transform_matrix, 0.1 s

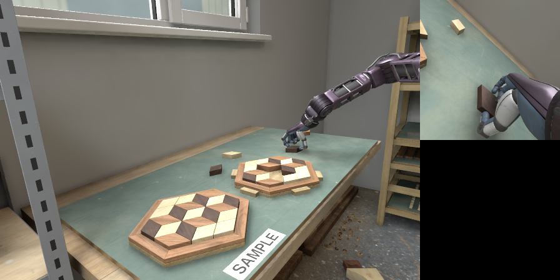R 458 -406 22, 0 1 -100, 90 -43 0, 27, tips 13 12 91, 13 66 91, 5 36 62, -8 34 55, -18 33 50. Base. Camera 378 679 359, 36 -90 -26, -93 -36 -5
matrix: 0.431 0.902 0.002 0.458 0.902 -0.431 0.007 -0.406 0.007 -0.002 -1.000 0.022; gripper: 0.027; thumb: 0.013 0.012 0.091; index: 0.013 0.066 0.091; middle: 0.005 0.036 0.062; ring: -0.008 0.034 0.055; little: -0.018 0.033 0.050
base: 0.000 0.000 0.000

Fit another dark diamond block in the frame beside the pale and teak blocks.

matrix: 0.432 0.902 0.002 0.458 0.902 -0.432 0.007 -0.406 0.007 -0.002 -1.000 0.022; gripper: 0.019; thumb: 0.014 0.017 0.091; index: 0.014 0.061 0.091; middle: 0.005 0.037 0.061
